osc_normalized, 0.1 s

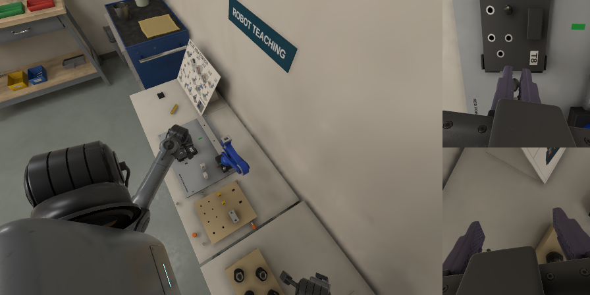R 395 -228 974, 33 -38 -86, -77 -64 -1, 94. L 238 550 857, 3 23 -97, 99 -15 0, 12. Base. Head 61 61. Camera 191 57 1693, 23 42 -88, 88 -48 0

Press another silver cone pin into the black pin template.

[0.000, 0.000, 0.000, 0.000, 0.000, 0.000, -1.00, -0.026, 0.111, -0.059, 0.013, -0.010, 0.085, 0.99, 0.000, 0.000, 0.000, 0.000, 0.000]
